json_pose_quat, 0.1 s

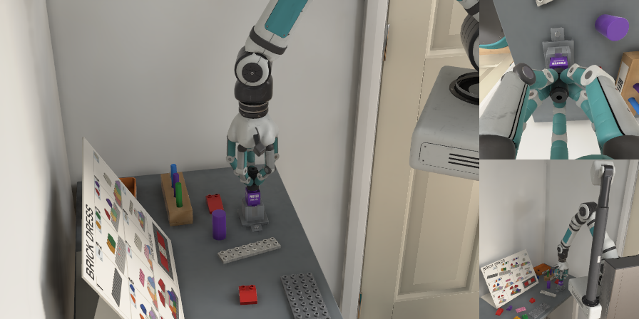R 493 130 868, 0 0 -100, 90 -43 0, 16, tips 0 -16 146, 15 -5 146, 8 13 146, -9 13 147, -15 -5 146. Base. Camera 12 1373 1669, 33 -80 -50, -93 -38 0
{"arm": {"position": [0.493, 0.130, 0.868], "rotation": [0.001, 0.847, 0.532, 0.000], "gripper": 0.016, "thumb": [0.000, -0.016, 0.146], "index": [0.015, -0.005, 0.146], "middle": [0.008, 0.013, 0.146], "ring": [-0.009, 0.013, 0.147], "little": [-0.015, -0.005, 0.146]}, "base": [0.000, 0.000, 0.000]}

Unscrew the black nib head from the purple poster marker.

{"arm": {"position": [0.492, 0.129, 0.869], "rotation": [0.001, 0.706, 0.709, 0.000], "gripper": 0.001, "thumb": [0.000, 0.002, 0.135], "index": [-0.010, 0.004, 0.128], "middle": [-0.007, -0.009, 0.128], "ring": [0.007, -0.010, 0.128], "little": [0.009, 0.004, 0.129]}}
